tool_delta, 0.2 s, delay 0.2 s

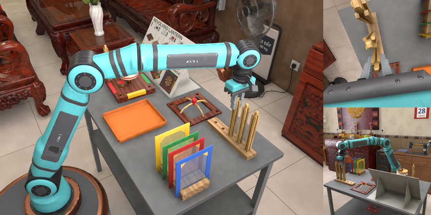R 288 726 908, 0 100 0, -86 0 -51, 19. Base. Camera 918, -1 63 78, 100 1 0

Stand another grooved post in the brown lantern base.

R500499486500500500489 B500500500
